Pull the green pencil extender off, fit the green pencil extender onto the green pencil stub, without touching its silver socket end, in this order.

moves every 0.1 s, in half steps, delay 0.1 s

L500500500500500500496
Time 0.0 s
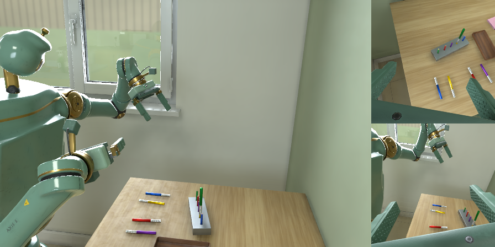C518 R451582442507512599594467498110e396625382 L479593558559575470443512419110e424605618

L507506492
R498498501 L520518480499500498494
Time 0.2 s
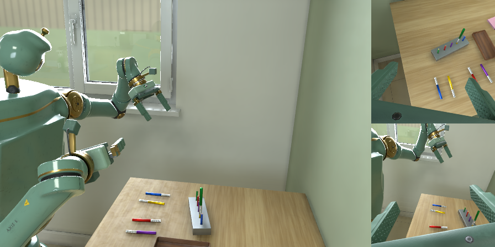C518 R451582442507512599594467498110e396625382 L480593557559575470443512419106e425605618

L532530466498500497500
L537542456496500495492
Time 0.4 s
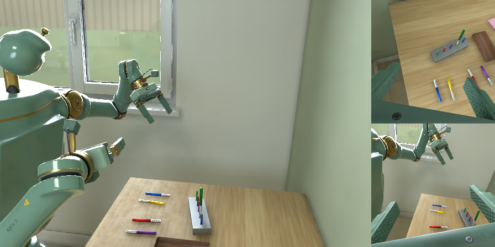C518 R451582442507512599594467498110e396625382 L484597554559574470443512419100e426607617

L540552446492498493500e526560464
L538560437489498488492e525588442
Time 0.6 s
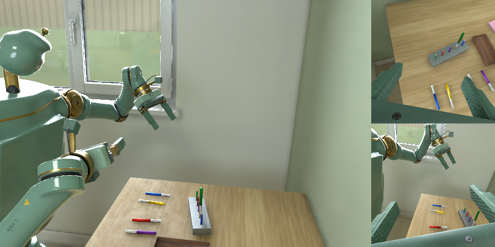C518 R451582442507512599594467498110e396625382 L488603548561573468444512418092e429612613

L533564433487496485500e511610427
L529566434485496483492e492622412
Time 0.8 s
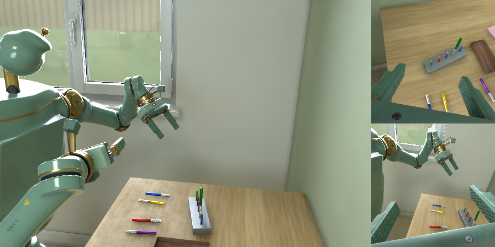C518 R451582442507512599594467498110e396625382 L492610541565568466445511417084e431623606

L526566434485496479500e468628399
L524566435482494476493e442624391
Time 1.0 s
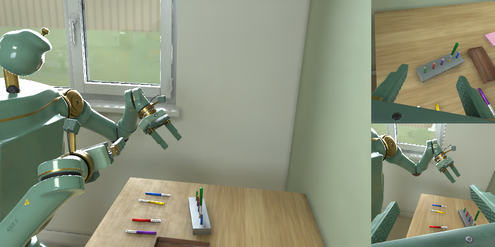C518 R451582442507512599594467498110e396625382 L495617533570561463447510416076e428637595

L523566436479492475500e419608396
L522566439478492474493e402584408
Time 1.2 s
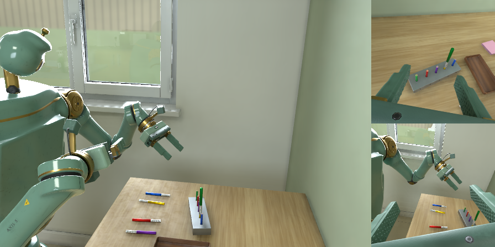C518 R451582442507512599594467498110e396625382 L498625525576552460449508414069e420649584

L520564443478492474500e401558434
L521560447477492472496e420530472
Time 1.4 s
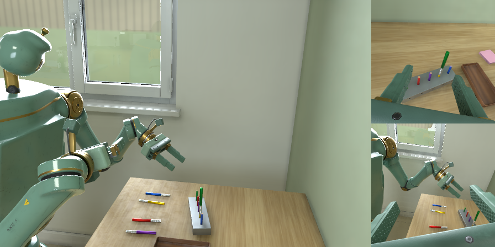C518 R451582442507512599594467498110e396625382 L500632519581541458452506413062e410655576

L521554455480494473500e444512499
L519548461481496474497e464506502
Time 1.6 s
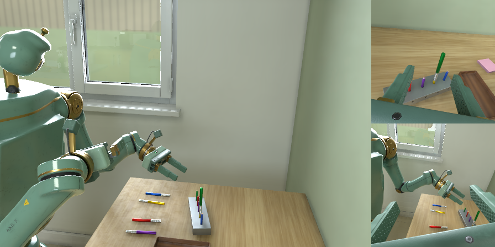C518 R451582442507512599594467498110e396625382 L503638513585529457454504411058e404657576

L516538471483496477500e474506492
L516528481487498482500e481506484
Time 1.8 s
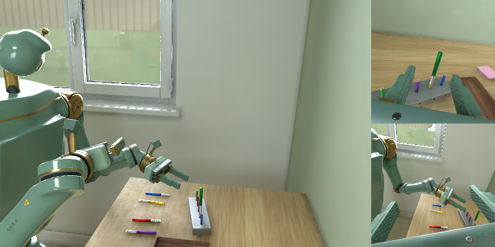C518 R451582442507512599594467498110e396625382 L505642510588519457456502410055e401657575

L510518490491498492500e492504489
hold
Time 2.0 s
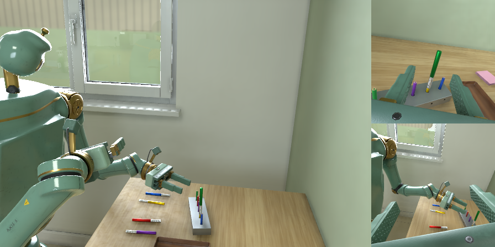C518 R451582442507512599594467498110e396625382 L506645508589515457456500410055e400658574

L500500500499500498500
hold
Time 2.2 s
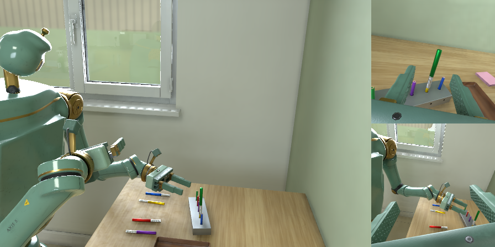C518 R451582442507512599594467498110e396625382 L506645508589514457456500410055e400658574

hold
L502500499500500500494
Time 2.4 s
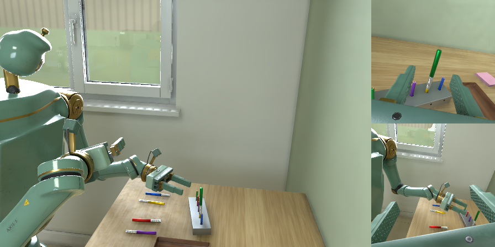C518 R451582442507512599594467498110e396625382 L506645508589514456456500410055e400658574

L511506492499500498500
L523514483499500496491
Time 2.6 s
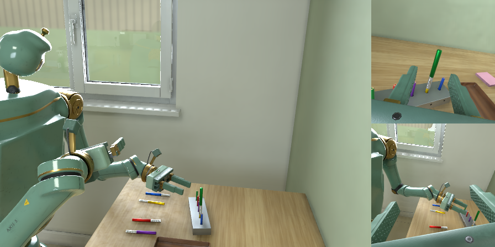C518 R451582442507512599594467498110e396625382 L507645507589513456456500410049e401658573

L533516478500500493500
L541510475497500492491
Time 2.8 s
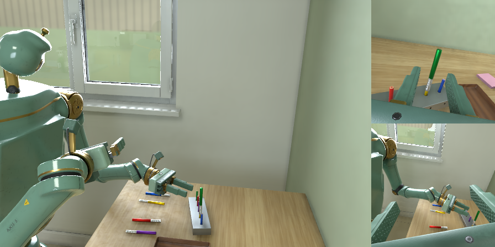C518 R451582442507512599594467498110e396625382 L511647505589511456456501410040e403659570

L545506474497500492500
L545502477498500494497
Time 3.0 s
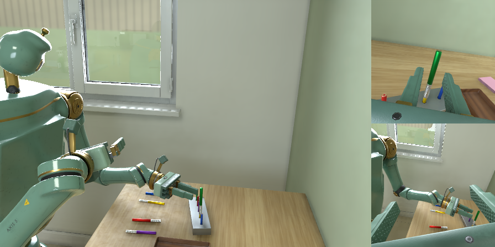C518 R451582442507512599594467498110e396625382 L516648502590507456456501410031e407659566

L534500482498500494500
L522500489
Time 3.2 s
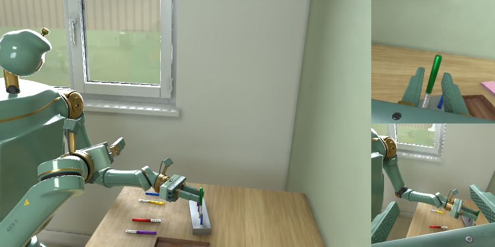C518 R451582442507512599594467498110e396625382 L521648500590505456456502410028e410659563

L511500494
hold
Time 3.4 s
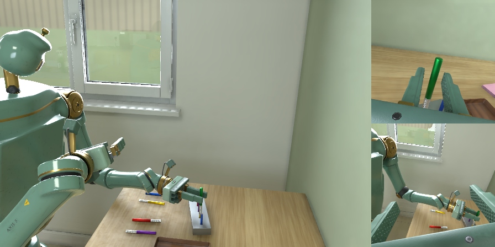C518 R451582442507512599594467498110e396625382 L522648499590505456456502410028e412659562

hold
L498498501500500500472
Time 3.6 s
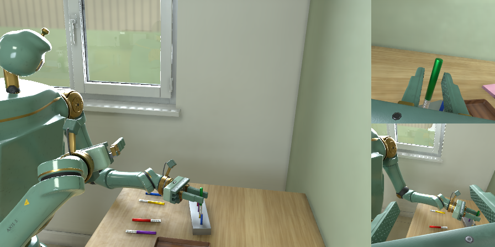C518 R451582442507512599594467498110e396625382 L522648499590505456456502410028e412658562

hold
hold
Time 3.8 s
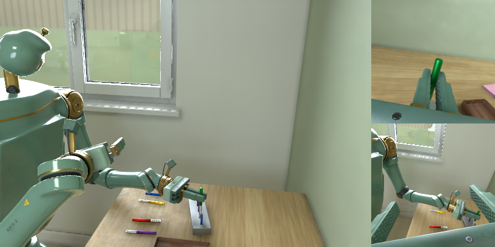C518 R451582442507512599594467498110e396625382 L522648499590505456456502410009e412658562

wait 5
L497498500
hold
hold
L497488500
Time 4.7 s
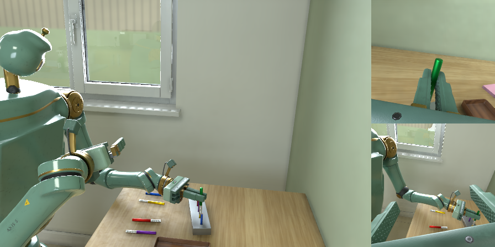C518 R451582442507512599594467498110e396625382 L522648499590505456456502410009e412659562

L497478500
L497460500
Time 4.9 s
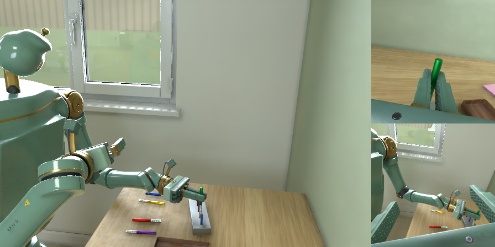C518 R451582442507512599594467498110e396625382 L522647499590505456456502410009e412658563

L497448502
R497500500 L495458521
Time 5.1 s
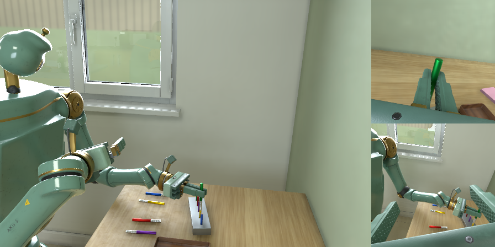C518 R451582442507512599594467498110e396625382 L522641499590505456456502410009e414657564

L496472545
L494484566
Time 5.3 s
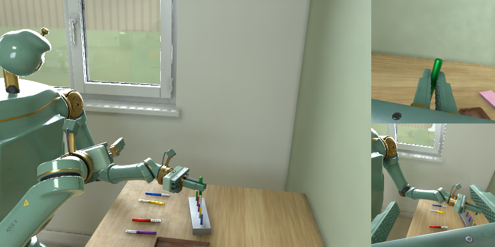C518 R451582441507512599594467498110e395625382 L521638504590505456456501410009e415656569

L494492579500500497500
L493498585e477476574
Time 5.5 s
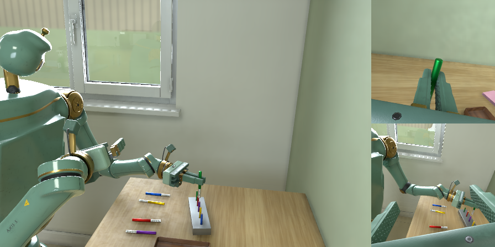C518 R451582442507512599594467498110e395625382 L521637513590504456456502410009e414654578

L492504580e475474568
L493508562e481478551
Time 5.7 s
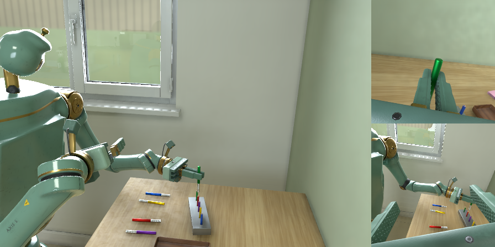C518 R451582442507512599594467498110e395625382 L520638522590504456456502410009e411651586

L496510542e487486532
L498506521500500500500e492494513
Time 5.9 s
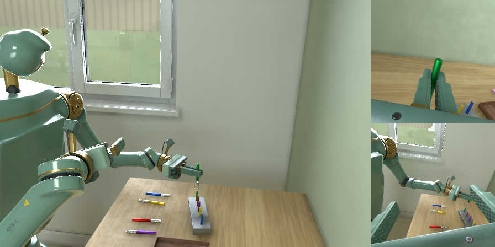C518 R451582442507512599594467498110e395625382 L520639527590504456456502410009e409649590

Le497500502
hold
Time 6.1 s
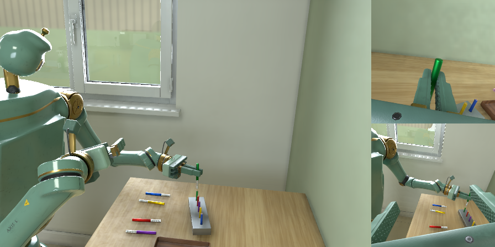C518 R451582442507512599594467498110e395625382 L520639528590504456456502410009e409649590

hold
L501506502501500502500
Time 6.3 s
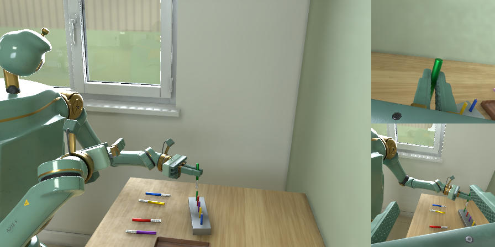C518 R451582442507512599594467498110e396625382 L520639527590504456456502410009e409649590

L502514503502500503500
L501516502
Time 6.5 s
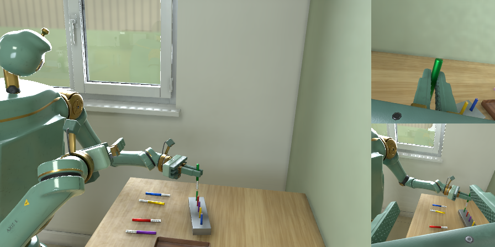C518 R451582442507512599594467498110e396625382 L520641528590506456456502410009e409649590

L500512500
L500512500
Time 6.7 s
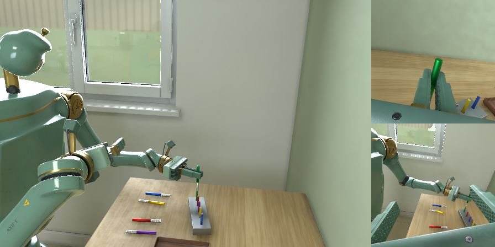C518 R451582442507512599594467498110e396625382 L520642528590506456456502410009e409649590

L500514500
L500520500
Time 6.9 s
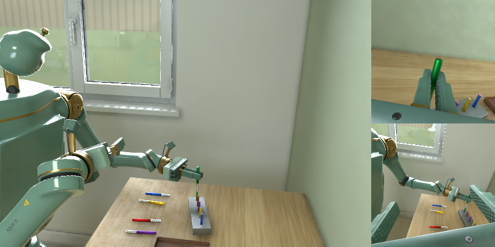C518 R451582442507512599594467498110e396625382 L520644528590506456456502410009e408649590

L497522500
L497526500
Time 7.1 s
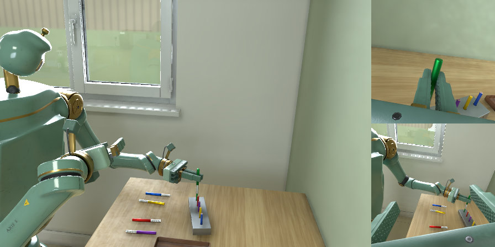C518 R451582442507512599594467498110e396625382 L520646528590505456456502410009e408650589

L500528500
L500524500
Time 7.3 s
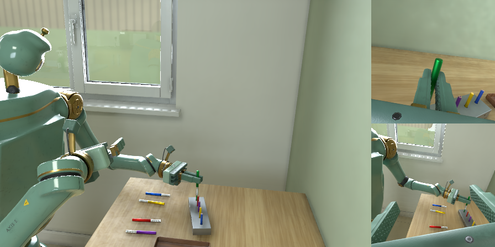C518 R450582442507512599594467498110e395625382 L520647528590505456456502410009e407650588

hold
L500504500
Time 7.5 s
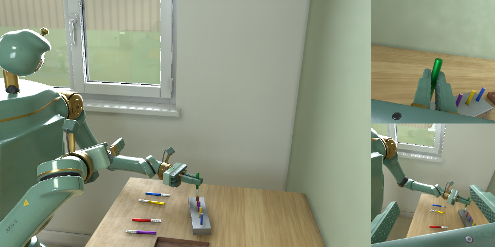C518 R451582442507512599594467498110e395625382 L520648528590505456456502410009e407651588

L500500500
hold
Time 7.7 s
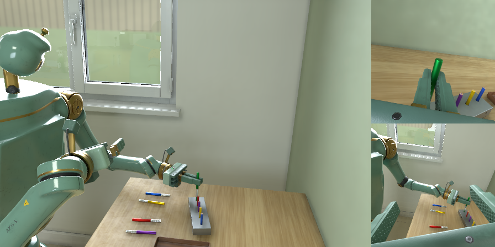C518 R451582442507512599594467498110e395625382 L520648528590506456456502410009e407650588

hold
hold
L499500498500500500522
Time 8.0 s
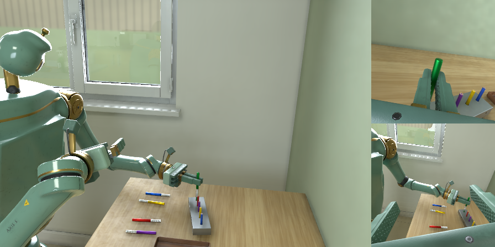C518 R451582442507512599594467498110e396625382 L520648528590506456456502410009e407650588

hold
hold
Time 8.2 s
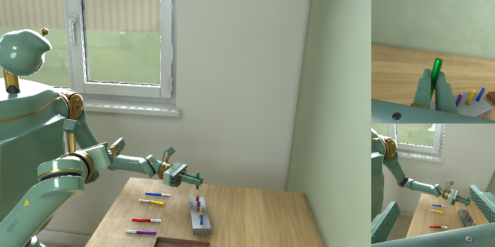C518 R451582442507512599594467498110e396625382 L520648528590506456456502410023e407650588

hold
L488496507500500500520
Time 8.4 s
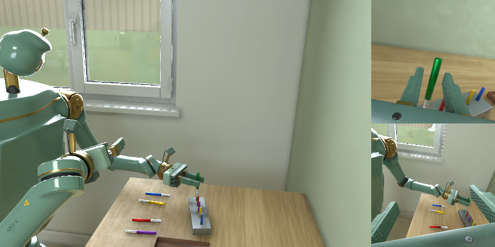C518 R451582442507512599594467498110e396625382 L520648528590506456456502410031e407650588

L469494515
L447486526500500500537
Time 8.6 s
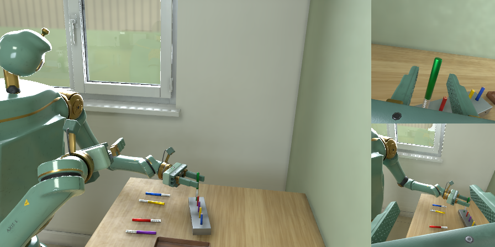C518 R451582442507512599594467498110e396625382 L518648529590506456456502410051e404650590

L432476535
L431468534500500500530e432480533
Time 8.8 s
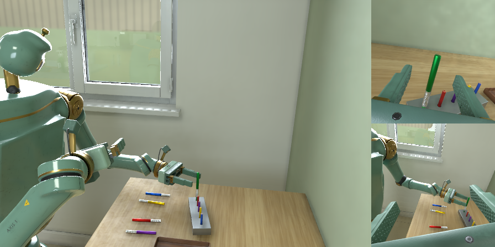C518 R451582442506512599594467498110e396625382 L512647532590506456456502410088e397648594

L443466527
L463474517
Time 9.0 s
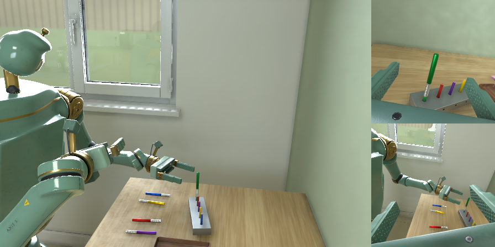C518 R451582442507512599594467498110e395625382 L504643536590507456456501410110e391646598

L485488506
hold
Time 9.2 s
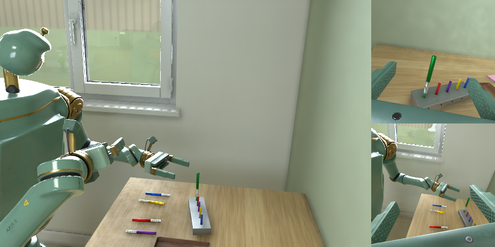C518 R451582442507512599594467498110e395625382 L501641537590507456456501410110e389645599

hold
hold
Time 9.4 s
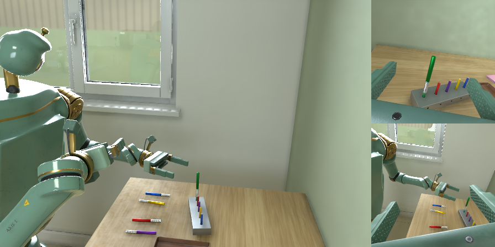C518 R451582442507512599594467498110e395625382 L501641537590506456456501410110e389645598

L498498501
hold
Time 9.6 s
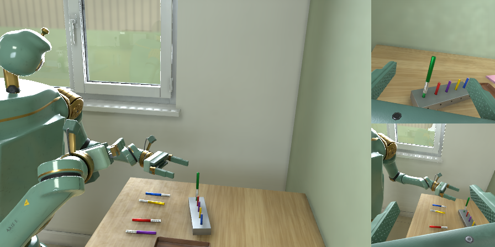C518 R451582442507512599594467498110e395625382 L501641537590506456456501410110e389645599

hold
hold
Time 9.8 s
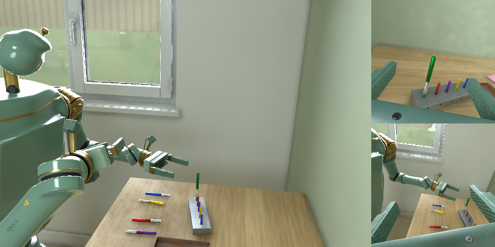C518 R451582442507512599594467498110e395625382 L501641537590506456456501410110e389645599

hold
hold
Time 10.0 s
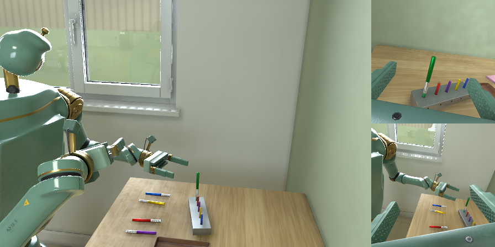C518 R451582442507512599594467498110e395625382 L501641537590506456456501410110e389645599

done
